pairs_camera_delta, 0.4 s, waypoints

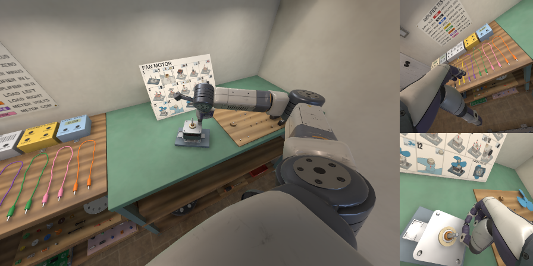R 4 -51 666, -9 73 68, 22 -65 73, 0, tips 17 35 106, 19 55 107, 6 44 64, -10 41 57, -22 41 52. L -518 190 130, 0 69 73, 59 59 -55, 96, tips 15 12 123, 21 -106 124, 4 -106 125, -13 -107 122, -28 -104 102. Base. Camera 529, 0 -69 -73

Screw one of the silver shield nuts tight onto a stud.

R: position x=+1 y=+0 z=+0 rotation rx=-0.9 ry=+7.1 rz=+5.7 thumb thumb_x=+1 thumb_y=+8 thumb_z=-4 index index_x=+1 index_y=-6 index_z=-4 middle middle_x=+0 middle_y=+0 middle_z=+0 ring ring_x=+0 ring_y=+2 ring_z=-1 little little_x=+0 little_y=+0 little_z=-1 | L: position x=+0 y=+0 z=+0 | base forward=+0 left=+0 turn_left=+0.0
